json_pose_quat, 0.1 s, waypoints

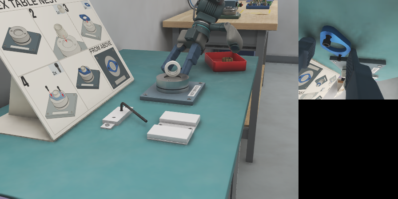R 620 61 19, -9 69 -72, -100 -6 7, 60. Camera 19 829 297, 65 -67 -35, -72 -69 -2
{"arm": {"position": [0.620, 0.061, 0.019], "rotation": [0.233, -0.667, 0.644, 0.293], "gripper": 0.060}}

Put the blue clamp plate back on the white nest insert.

{"arm": {"position": [0.620, 0.061, 0.020], "rotation": [0.230, -0.668, 0.646, 0.290], "gripper": 0.022}}
